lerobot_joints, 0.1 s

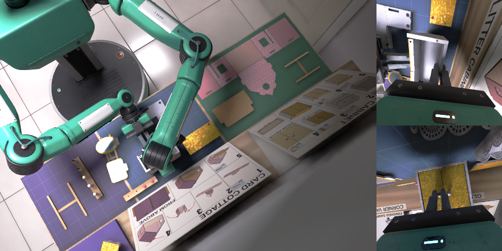R joints 95 -1 -118 103 -154 90 122, 603 98 76, 91 -1 -42, 1 100 0, 10. L joints 86 24 -81 78 -95 96 -37, 683 110 124, 0 0 -100, 100 0 0, 5. Torso joints 556. Base. Camera 821 137 1288, -17 10 -98, 53 85 0
{"right_j1.pos": 94.9, "right_j2.pos": -1.5, "right_j3.pos": -117.8, "right_j4.pos": 103.3, "right_j5.pos": -153.5, "right_j6.pos": 90.3, "right_j7.pos": 121.7, "right_grip.pos": 9, "left_j1.pos": 86.3, "left_j2.pos": 23.8, "left_j3.pos": -81.1, "left_j4.pos": 77.8, "left_j5.pos": -95.0, "left_j6.pos": 96.3, "left_j7.pos": -36.7, "left_grip.pos": 5, "t1.pos": 556.3, "forward.pos": 0.0, "left.pos": 0.0, "turn_left.pos": 0.0}

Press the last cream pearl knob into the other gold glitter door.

{"right_j1.pos": 94.8, "right_j2.pos": -1.3, "right_j3.pos": -117.8, "right_j4.pos": 102.2, "right_j5.pos": -153.7, "right_j6.pos": 89.3, "right_j7.pos": 121.2, "right_grip.pos": 0, "left_j1.pos": 86.3, "left_j2.pos": 24.1, "left_j3.pos": -81.1, "left_j4.pos": 78.7, "left_j5.pos": -95.1, "left_j6.pos": 96.3, "left_j7.pos": -36.1, "left_grip.pos": 0, "t1.pos": 556.7, "forward.pos": 0.0, "left.pos": -0.2, "turn_left.pos": 0.0}
